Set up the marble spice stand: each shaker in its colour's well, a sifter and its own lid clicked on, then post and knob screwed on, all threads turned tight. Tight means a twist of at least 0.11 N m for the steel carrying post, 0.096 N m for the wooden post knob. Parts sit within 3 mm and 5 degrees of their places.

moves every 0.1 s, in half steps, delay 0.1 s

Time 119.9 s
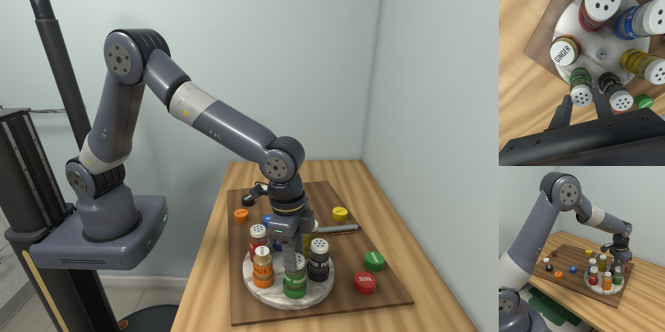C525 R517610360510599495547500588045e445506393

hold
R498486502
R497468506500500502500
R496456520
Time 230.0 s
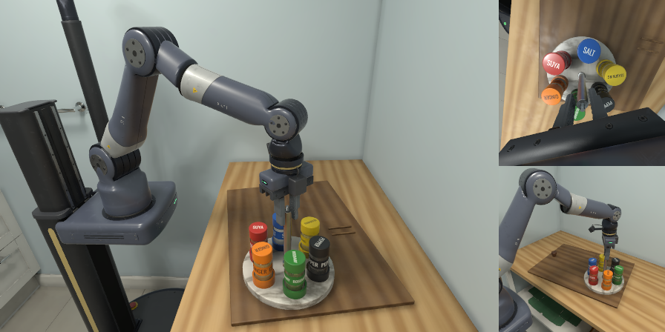C525 R515597379500600500571500570027e445505415

R498498502498382502500
R498498500500382502500
R498500500500380500500
R498500500500380500500
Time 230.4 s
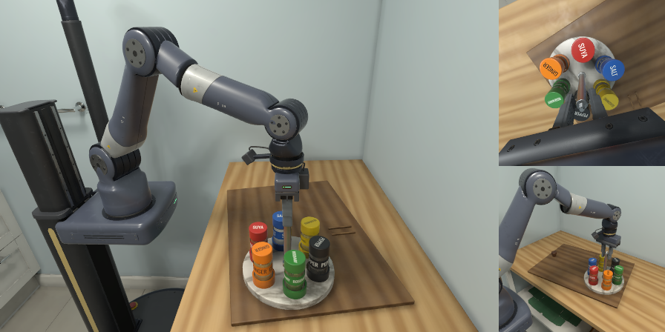C525 R515597379500600500490500599027e445505415

R498498500498382500500
R498498500498382500500
R498498500498380500500
R498498500498380502500
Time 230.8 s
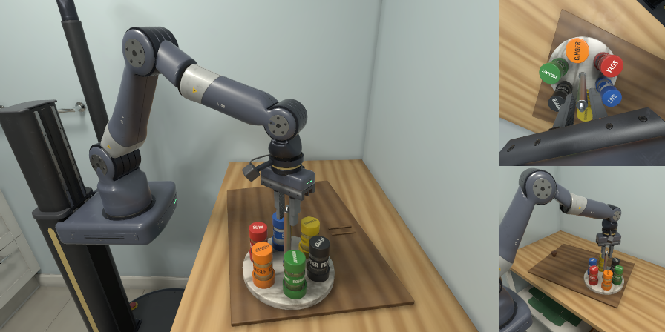C525 R515597379501600500416500554027e445505415

R498498502498380502500
R498500502498380500500
R498500500500382500500
R498498500500382502500
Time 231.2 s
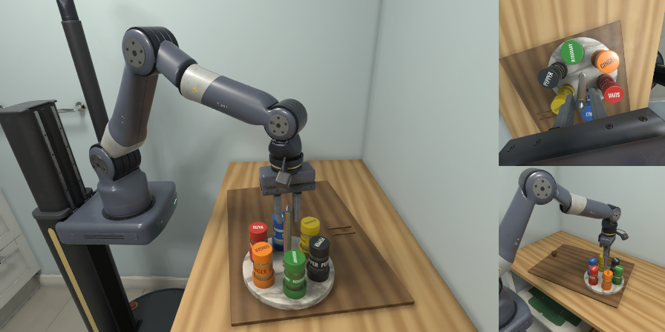C525 R515597379500600500405500468027e445505415

R498498500498390500500
R498498500498430500500
R498498500500476500500
hold
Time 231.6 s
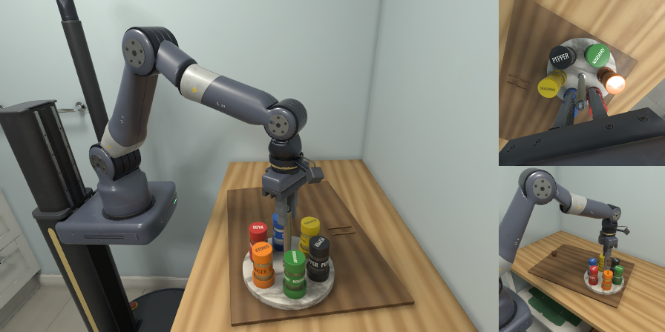C525 R515597379500600500434500425027e445505415

hold
R498500500500550500482
R498500500500600500500
R498498502500616498500
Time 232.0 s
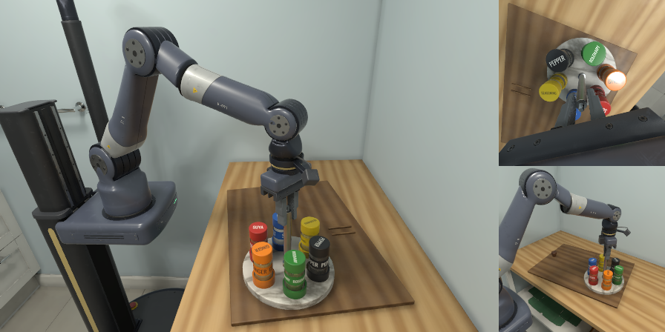C525 R515597379500600500412500453018e445505415

R498498500502618498500
R498498500502618498500
R498498500500620498500
R498498500500620498500
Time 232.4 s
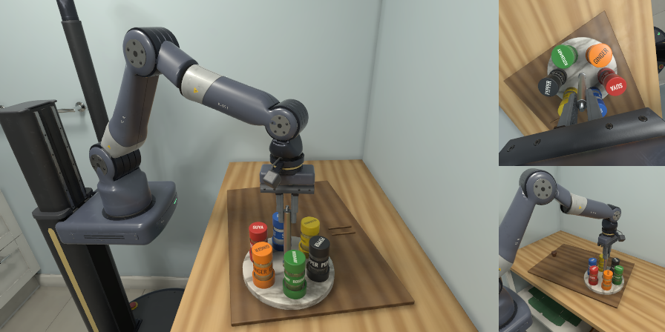C525 R515597379499600500408500539017e445505415

R498498500500620496500
R498498500500618496500
R498498500500618496500
R498498500500618496500
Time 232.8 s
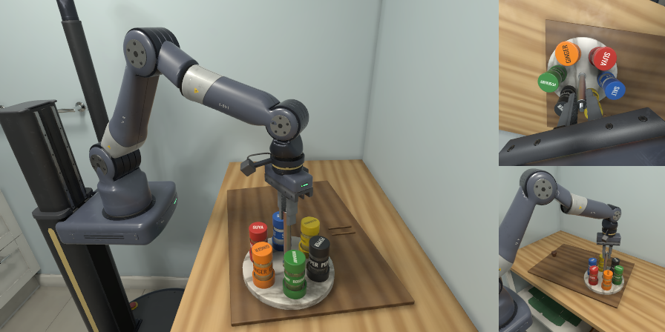C525 R515597379499600500473500596017e446505415

R498498500500618496500
R498498500500620498500
R498498500500618498500
R498498500500618498500
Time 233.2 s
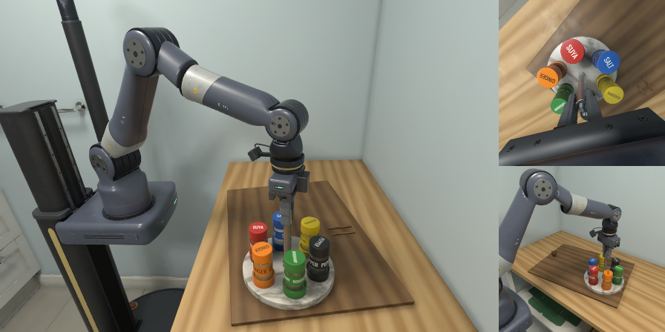C525 R515597379500600500558500582017e445505415

R498498500500620498500
R498498500500618498500
R498498500500618498500
R498498500500620498500
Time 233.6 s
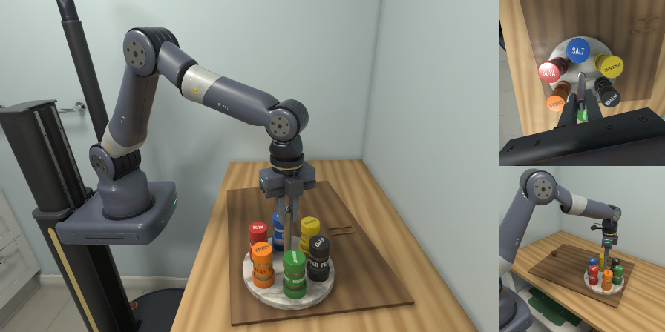C525 R515597379499600500600501506017e446505415

R498498500500620498500
R498498500500618498500
R498498500500620496500
R498498500500620496500
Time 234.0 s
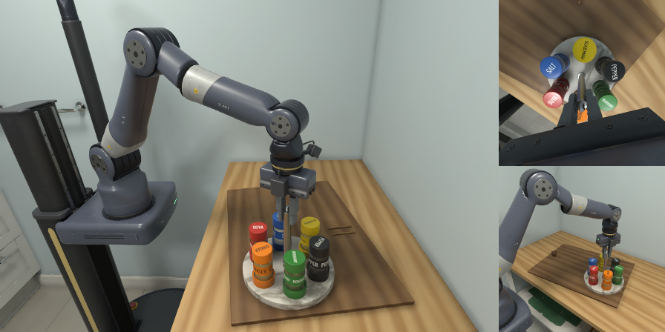C525 R515597379499600500567501426017e446505415

R498498500500618498500
R498498500500620498500
R498498500500612498500
R498498500500570498500
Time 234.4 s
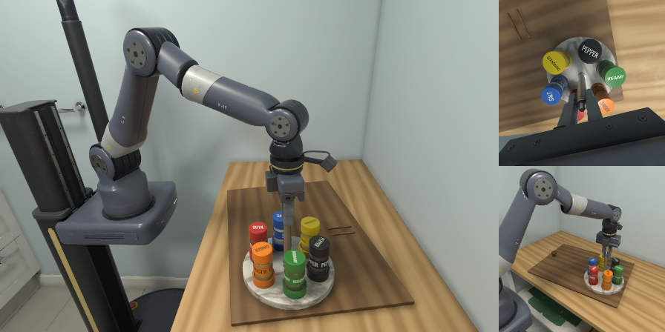C525 R515597379499600500487500401017e446505415

R498498500498526498500
hold
hold
R498498500498454498510
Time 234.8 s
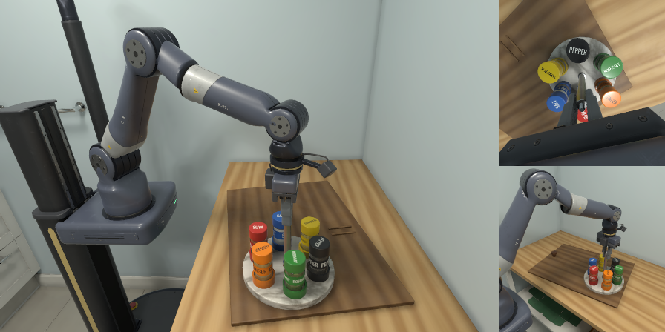C525 R515597379499600500476500403017e446505415

R498498500498406498500
R498498500498390500500
R498498500498390500500
R498500500500390500500
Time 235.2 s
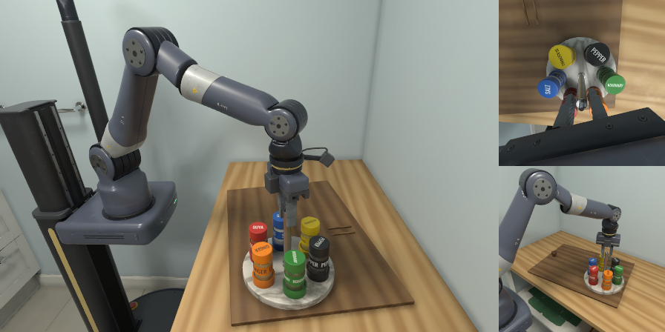C525 R515597379500600500549500413027e445505415

R498500500500388500500
R498498500498388500500
R498498502498388500500
R498498502498388502500
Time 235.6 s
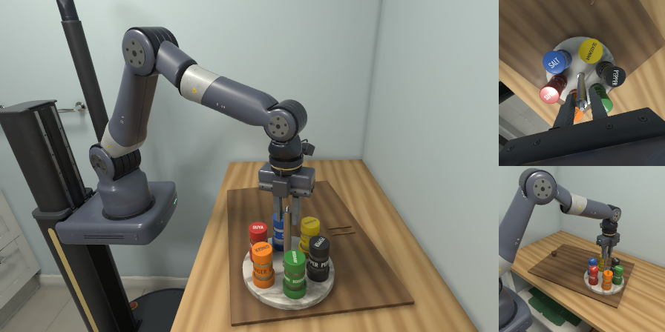C525 R515597379501600500597499477027e445505415

R498500500498388502500
R498500500500390500500
R498498500500388500500
R498498500498388502500
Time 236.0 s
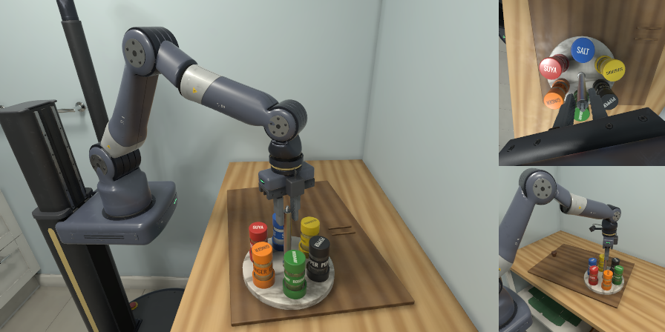C525 R515597379501600500581499558027e445505415

R498498500498390502500
R498500502500388500500
R498498500500390500500
R498498500498390500500
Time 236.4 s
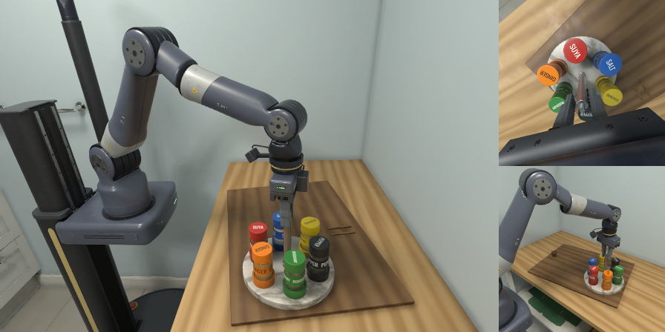C525 R515597379501600500512500599027e445505415

R498498500498388502500
R498500500498388502500
R500500500500388500500
R498498500500388500500
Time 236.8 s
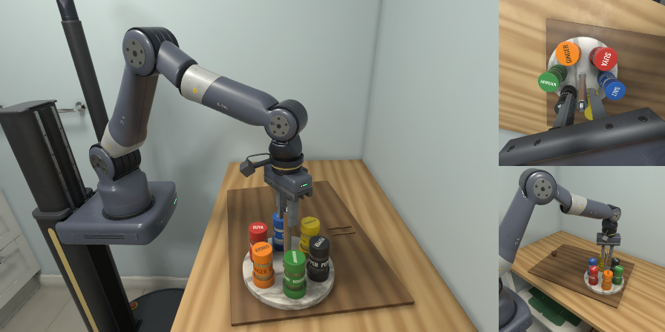C525 R515597379500600500434500575027e445505415

R498498500498388500500
R498498502498390500500
R498498502498396502500
R498498500500434500500
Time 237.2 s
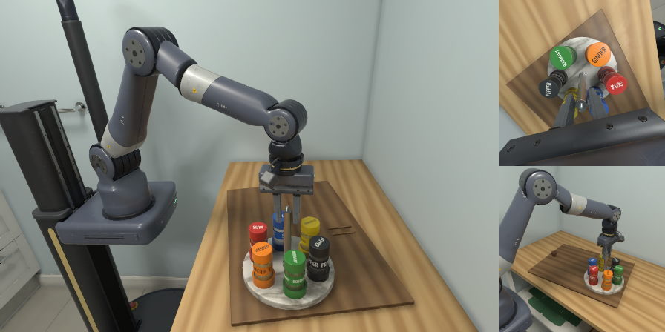C525 R515597379500600500400500504027e445505415

R498500500500476500500
hold
hold
R498498500500548500483
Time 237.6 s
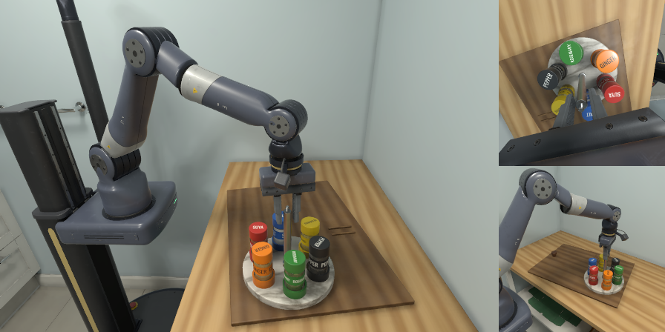C525 R515597379500600500400500493027e445505415

R498498500500594498500
R498498500502612498500
R498498500502612498500
R498498500500614498500
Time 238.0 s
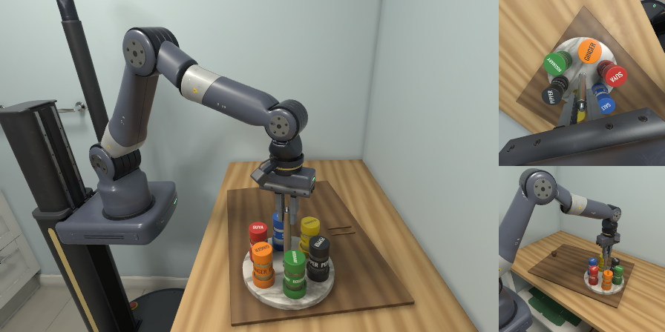C525 R515597379500600500423500564017e445505415

R498498500500612498492
R498498500500614498500
R498498500500614498500
R498498500500610498500
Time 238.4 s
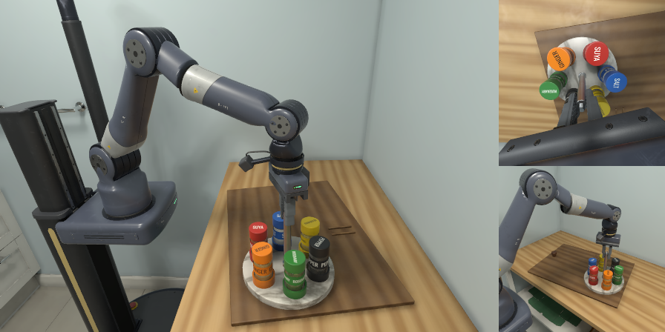C525 R515597379499600500497500600017e446505415

R498498500500612496500
R498498500500614496500
R498498500500610498500
R498498500500612498500
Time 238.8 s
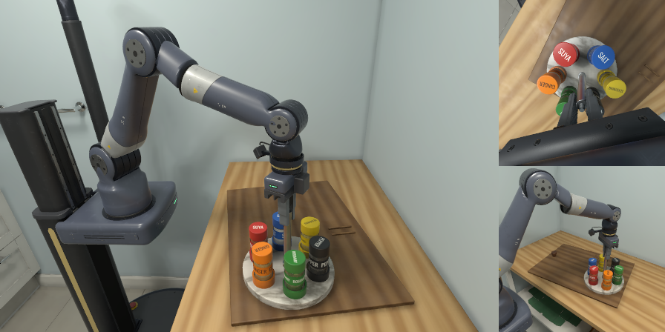C525 R515597379500600500573500569017e445505415

R498498500500612498500
R498498500500612498500
R498498500500612498500
R498498500500612496500
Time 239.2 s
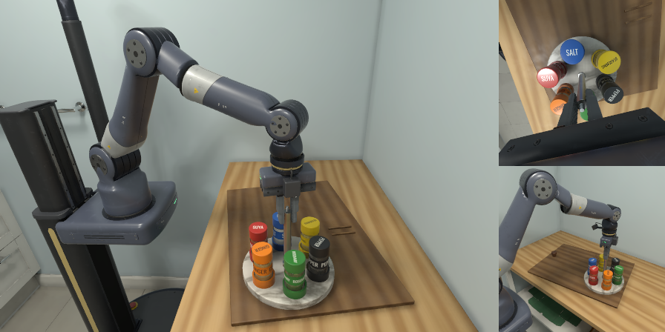C525 R515598379499600500600501491017e446505415

R498498500500614496500
R498498500500612496500
R498498500500612498500
R500500502500614498500
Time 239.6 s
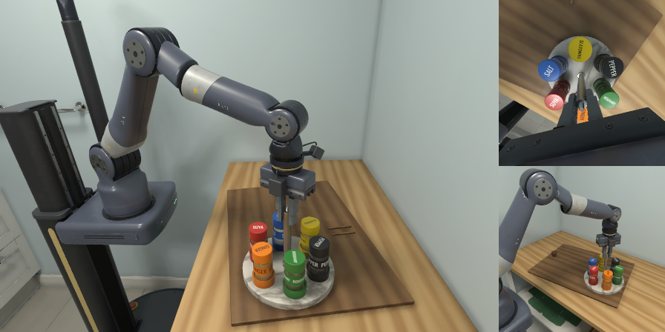C525 R514598379499600500561501421018e446505415

R502500502500616496500
R500500500500616496500
R498500500498608498500
R498500500498568500500
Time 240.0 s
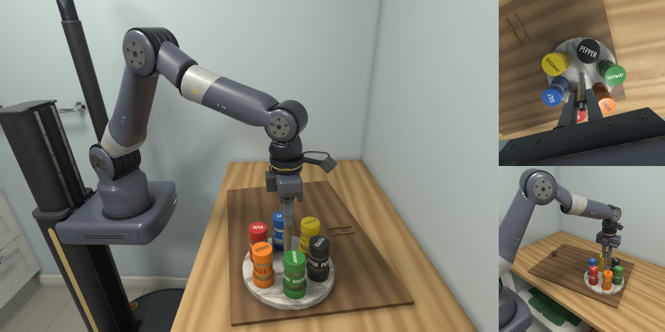C525 R515598379500600500483500402018e445505415

R498498500500526500500
hold
hold
hold
R498498500500502500537
